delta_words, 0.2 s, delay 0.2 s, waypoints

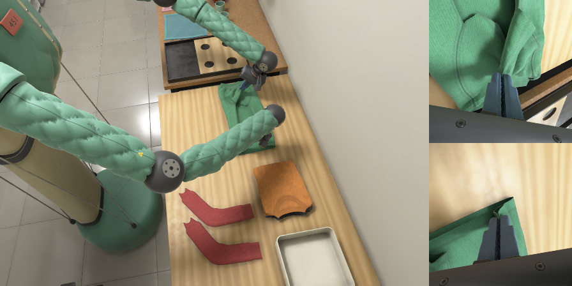R 62 1039 674, -50 86 -7, -85 -51 -13, 3. L 70 1012 993, -47 87 17, -84 -50 20, 2. Base. Camera 1073, -5 83 56, 100 6 0

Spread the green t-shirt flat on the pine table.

R right 6 down 7 tipleft 3 open 1 L right 20 down 19 away 2 tipnear 1 cw 5 tipleft 4 open 1 B500500500
